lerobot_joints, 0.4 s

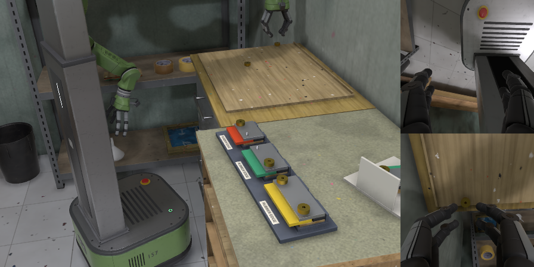R joints -5 51 23 17 144 110 -7, 686 -142 931, 0 0 -100, -92 40 0, 33, tips 18 -25 147, 18 24 147, -18 24 147, -18 -25 147. L joints -6 -20 -11 79 158 85 -110, 59 189 552, -42 0 -91, 0 -100 0, 126, tips 18 74 147, 18 -74 147, -18 -74 147, -18 74 147. Torso joints 747. Base. Camera -451 -1445 1465, 43 75 -50, 85 -53 -5
{"right_j1.pos": -5.4, "right_j2.pos": 50.8, "right_j3.pos": 23.3, "right_j4.pos": 16.6, "right_j5.pos": 144.0, "right_j6.pos": 110.4, "right_j7.pos": -6.6, "right_grip.pos": 26, "right_thumb_x.pos": 18.2, "right_thumb_y.pos": -24.7, "right_thumb_z.pos": 146.8, "right_index_x.pos": 18.4, "right_index_y.pos": 24.3, "right_index_z.pos": 146.9, "right_middle_x.pos": -18.4, "right_middle_y.pos": 24.2, "right_middle_z.pos": 146.8, "right_ring_x.pos": -18.4, "right_ring_y.pos": -24.8, "right_ring_z.pos": 146.7, "left_j1.pos": -5.8, "left_j2.pos": -20.3, "left_j3.pos": -11.3, "left_j4.pos": 78.8, "left_j5.pos": 157.7, "left_j6.pos": 85.5, "left_j7.pos": -110.3, "left_grip.pos": 100, "left_thumb_x.pos": 18.4, "left_thumb_y.pos": 74.0, "left_thumb_z.pos": 146.6, "left_index_x.pos": 18.4, "left_index_y.pos": -74.1, "left_index_z.pos": 146.5, "left_middle_x.pos": -18.4, "left_middle_y.pos": -74.1, "left_middle_z.pos": 146.5, "left_ring_x.pos": -18.4, "left_ring_y.pos": 74.1, "left_ring_z.pos": 146.5, "t1.pos": 747.5, "forward.pos": 0.0, "left.pos": 0.0, "turn_left.pos": 0.0}

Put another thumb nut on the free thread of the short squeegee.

{"right_j1.pos": -5.4, "right_j2.pos": 55.3, "right_j3.pos": 14.7, "right_j4.pos": 16.7, "right_j5.pos": 146.8, "right_j6.pos": 104.7, "right_j7.pos": -3.8, "right_grip.pos": 26, "right_thumb_x.pos": 18.2, "right_thumb_y.pos": -24.8, "right_thumb_z.pos": 146.8, "right_index_x.pos": 18.4, "right_index_y.pos": 24.0, "right_index_z.pos": 146.8, "right_middle_x.pos": -18.4, "right_middle_y.pos": 24.3, "right_middle_z.pos": 146.8, "right_ring_x.pos": -18.4, "right_ring_y.pos": -24.9, "right_ring_z.pos": 146.7, "left_j1.pos": -5.8, "left_j2.pos": -20.3, "left_j3.pos": -11.3, "left_j4.pos": 78.9, "left_j5.pos": 157.7, "left_j6.pos": 85.5, "left_j7.pos": -110.3, "left_grip.pos": 100, "left_thumb_x.pos": 18.4, "left_thumb_y.pos": 74.0, "left_thumb_z.pos": 146.6, "left_index_x.pos": 18.4, "left_index_y.pos": -74.1, "left_index_z.pos": 146.5, "left_middle_x.pos": -18.4, "left_middle_y.pos": -74.1, "left_middle_z.pos": 146.5, "left_ring_x.pos": -18.4, "left_ring_y.pos": 74.1, "left_ring_z.pos": 146.5, "t1.pos": 747.4, "forward.pos": -0.1, "left.pos": -0.1, "turn_left.pos": 0.0}
